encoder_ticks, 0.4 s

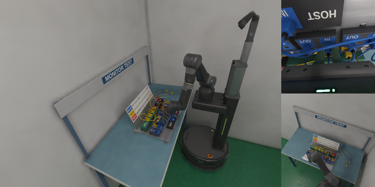R joints -69 53 100 -65 31 127, 372 441 59, 50 0 -86, 0 100 0, 17. Torso joints 510. Base. Camera 39 1271 920, 45 -72 -52, -88 -45 -13
1265,2650,3191,1312,2402,3490,17,510,0,0,2048

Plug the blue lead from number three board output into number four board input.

1269,2664,3189,1299,2395,3503,0,509,0,0,2048
